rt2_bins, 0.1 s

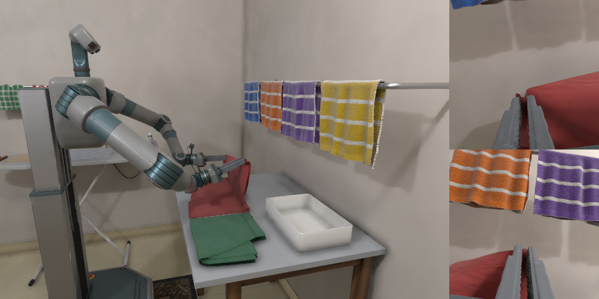R 725 -193 1036, 94 0 35, 0 -100 0, 8. L 735 187 947, 100 0 -2, 0 -100 0, 10. Base. Camera 349 -1352 1392, 24 94 -24, 97 -25 0

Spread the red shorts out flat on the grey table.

0 119 127 119 128 134 128 246 122 128 124 128 130 127 244 128 128 128
